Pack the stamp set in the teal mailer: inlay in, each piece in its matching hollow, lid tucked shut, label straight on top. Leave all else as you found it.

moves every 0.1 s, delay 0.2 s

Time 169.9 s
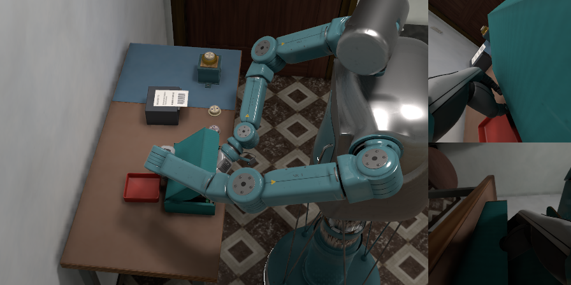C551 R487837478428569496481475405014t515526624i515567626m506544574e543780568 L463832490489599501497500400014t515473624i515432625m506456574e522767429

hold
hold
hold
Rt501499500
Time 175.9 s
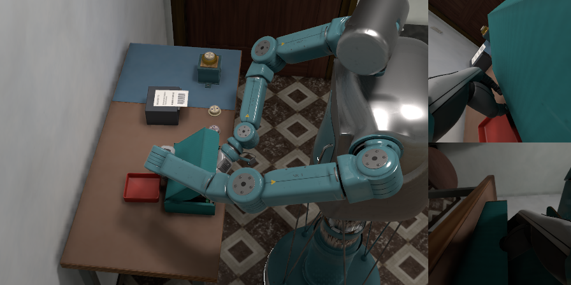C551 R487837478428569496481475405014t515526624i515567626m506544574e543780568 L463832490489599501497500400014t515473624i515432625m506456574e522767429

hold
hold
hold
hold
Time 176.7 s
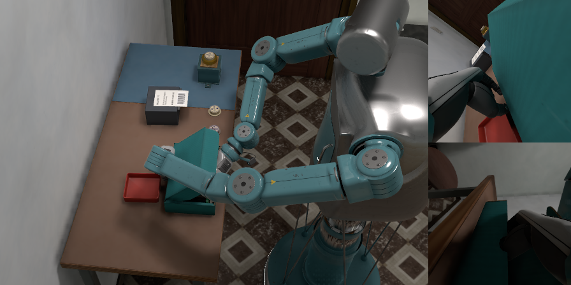C551 R487837478428569496481475405014t515526624i515567626m506544574e543780568 L463832490489599501497500400014t515473624i515432625m506456574e522767429

hold
hold
hold
hold
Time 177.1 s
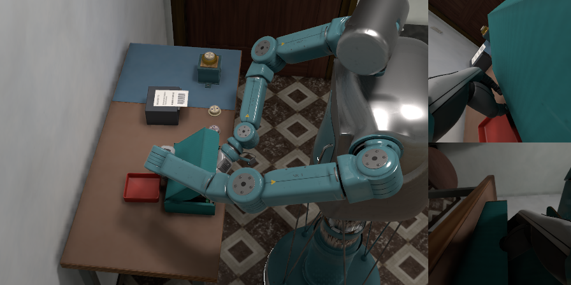C551 R487837478428569496481475405014t515526624i515567626m506544574e543780568 L463832490489599501497500400014t515473624i515432625m506456574e522767429

hold
hold
hold
hold
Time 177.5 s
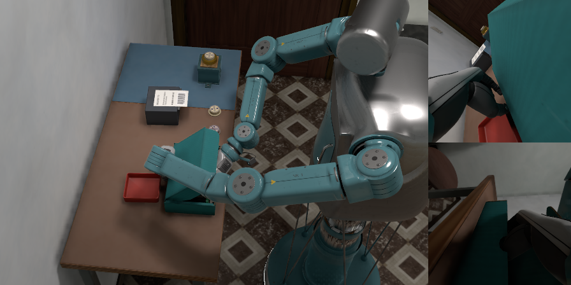C551 R487837478428569496481475405014t515526624i515567626m506544574e543780568 L463832490489599501497500400014t515473624i515432625m506456574e522767429

Rt502498500
hold
hold
hold
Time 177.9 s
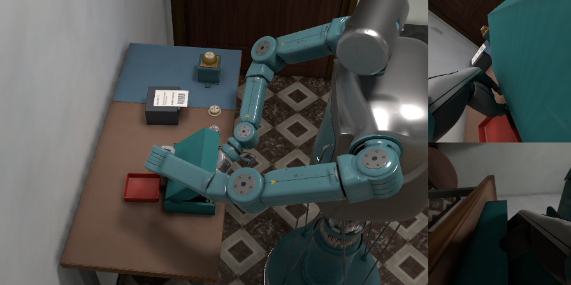C551 R487837478428569496481475405014t515526624i515567626m506544574e543780568 L463832490489599501497500400014t515473624i515432625m506456574e522767429

Rt501499500
hold
hold
hold
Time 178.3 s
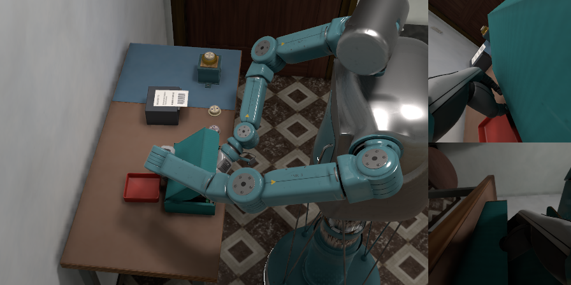C551 R487837478428569496481475405014t515526624i515567626m506544574e543780568 L463832490489599501497500400014t515473624i515432625m506456574e522767429

hold
hold
hold
Rt501499501
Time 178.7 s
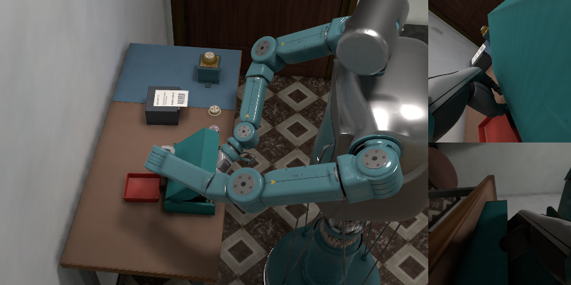C551 R487837478428569496481475405014t515526624i515567626m506544574e543780568 L463832490489599501497500400014t515473624i515432625m506456574e522767429

hold
hold
hold
hold
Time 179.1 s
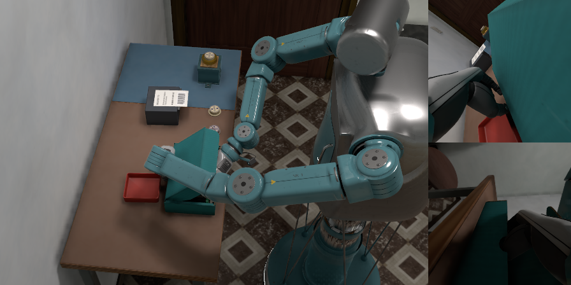C551 R487837478428569496481475405014t515526625i515567626m506544574e543780568 L463832490489599501497500400014t515473624i515432625m506456574e522767429

hold
hold
hold
hold
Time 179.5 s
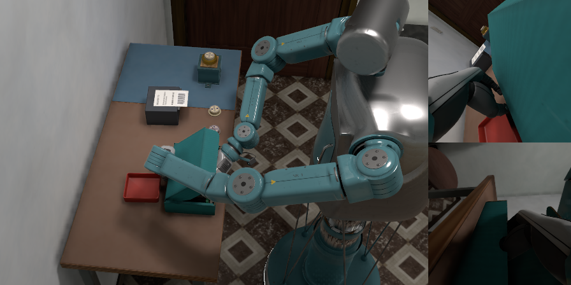C551 R487837478428569496481475405014t515526625i515567626m506544574e543780568 L463832490489599501497500400014t515473624i515432625m506456574e522767429

hold
Rt501499500
hold
hold
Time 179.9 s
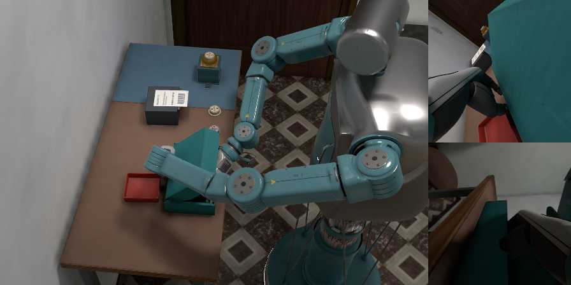C551 R487837478428569496481475405014t515526625i515567626m506544574e543780568 L463832490489599501497500400014t515473624i515432625m506456574e522767429

hold
R500498500
R500496500
R500496503
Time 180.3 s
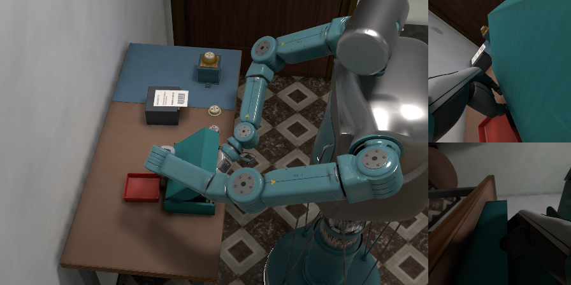C551 R487836478428569496481475405014t515526624i515567626m506544574e543780568 L463832490489599501497500400014t515473624i515432625m506456574e522767429

R501497507t499500500
R501498512
R501500514
R501502513
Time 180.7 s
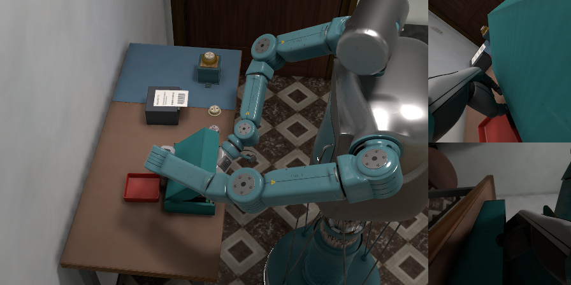C551 R487835481428569496481475405015t515526624i515567626m506544574e544779571 L463832490489599501497500400014t515473624i515432625m506456574e522767429

R501504508
R500503504
hold
Rt500501500
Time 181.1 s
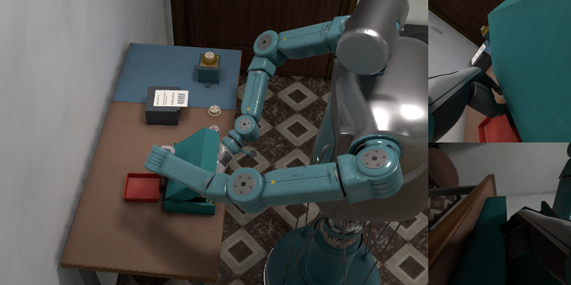C551 R488836485428569496481475405015t515526624i515567626m506544574e546780574 L463832490489599501497500400014t515473624i515432625m506456574e522767429

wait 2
R500499501
R500499503
R500499504500500499500
R500500503
hold
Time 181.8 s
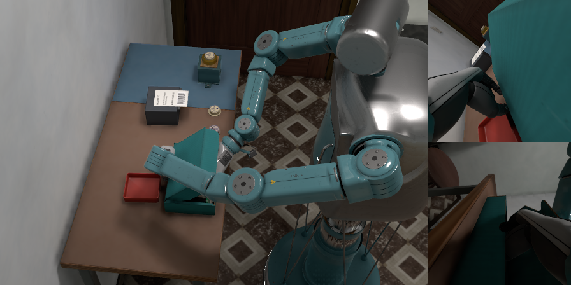C551 R488836486428569496481475405014t515527624i515567626m506544574e546779575 L463832490489599501497500400014t515473624i515432625m506456574e522767429

hold
hold
R500500501
R500500502
R500500502t500499500
